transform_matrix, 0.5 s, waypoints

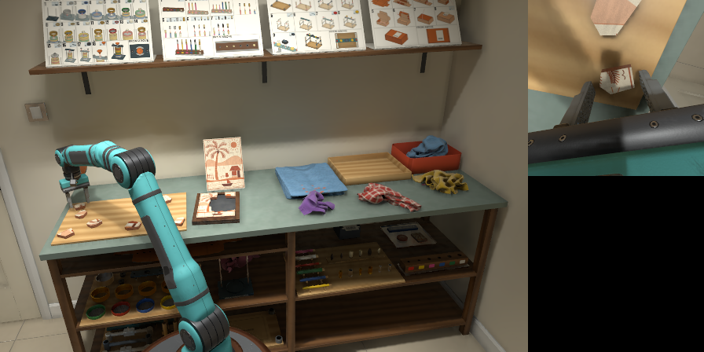R 266 815 37, 0 0 -100, -91 41 0, 62. Base. Camera -784 -725 905, 79 45 -42, 48 -88 -3
matrix: -0.414 -0.910 0.002 0.266 -0.910 0.414 -0.003 0.815 0.002 -0.003 -1.000 0.037; gripper: 0.062
base: 0.000 0.000 0.000

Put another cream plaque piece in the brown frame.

matrix: -0.414 -0.910 0.002 0.266 -0.910 0.414 -0.002 0.815 0.001 -0.003 -1.000 0.030
